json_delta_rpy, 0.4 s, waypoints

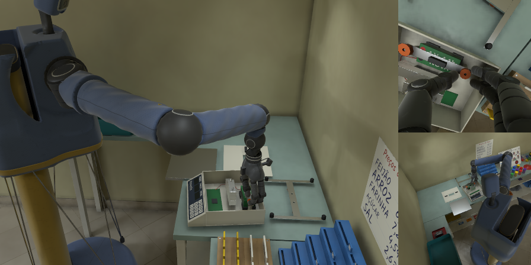R 625 -598 95, 0 0 -100, -8 -100 0, 25, tips 0 -24 176, 15 23 178, -15 23 178. Base. Camera -78 -1553 1048, 39 78 -49, 89 -45 -1

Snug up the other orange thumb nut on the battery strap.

{"arm": {"position": {"x": 0.0, "y": 0.1, "z": -10.1}, "rotation": {"roll": 0.0, "pitch": -0.2, "yaw": 0.0}, "thumb": {"thumb_x": 0.0, "thumb_y": 0.2, "thumb_z": 0.1}, "index": {"index_x": 0.0, "index_y": 0.1, "index_z": -0.1}, "middle": {"middle_x": 0.0, "middle_y": -0.7, "middle_z": -0.1}}, "base": {"forward": 0.1, "left": 0.0, "turn_left": 0.0}}
